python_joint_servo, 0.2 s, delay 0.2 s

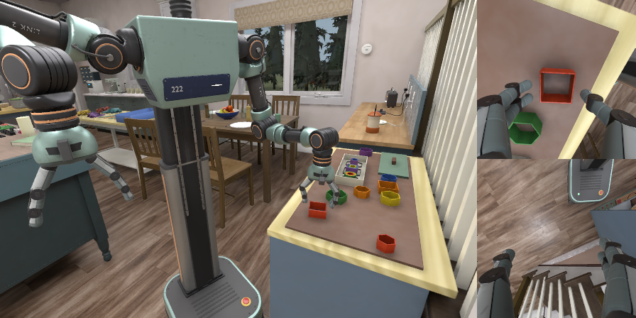R joints -19 111 130 -87 62 133, 363 -369 309, 0 0 -100, 0 100 0, 126, tips 0 -75 146, 12 74 147, -12 74 147. L joints -7 15 106 15 -99 42, 379 304 65, -1 0 -100, -79 -61 0, 74, tips 0 46 145, 12 -45 147, -12 -45 147. Torso joints 842. Base. Camera 849 -337 534, -78 51 -36, 56 83 -5
right.servo_j([-0.334, 1.943, 2.269, -1.510, 1.079, 2.317])
right.gripper.move(0.126)
right.move_thumb(0.000, -0.075, 0.146)
right.move_index(0.012, 0.074, 0.147)
right.move_middle(-0.012, 0.074, 0.147)
left.servo_j([-0.120, 0.259, 1.855, 0.261, -1.730, 0.725])
left.gripper.move(0.074)
left.move_thumb(0.000, 0.046, 0.145)
left.move_index(0.012, -0.045, 0.147)
left.move_middle(-0.012, -0.045, 0.147)
torso.move(0.842)
base.move(0.000, 0.000, 0.000)

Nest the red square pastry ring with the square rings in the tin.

right.servo_j([-0.335, 1.945, 2.269, -1.509, 1.077, 2.316])
left.servo_j([-0.135, 0.240, 1.783, 0.239, -1.635, 0.694])
left.gripper.move(0.056)
left.move_thumb(0.000, 0.034, 0.145)
left.move_index(0.012, -0.034, 0.146)
left.move_middle(-0.012, -0.033, 0.146)
base.move(0.000, 0.000, 0.001)
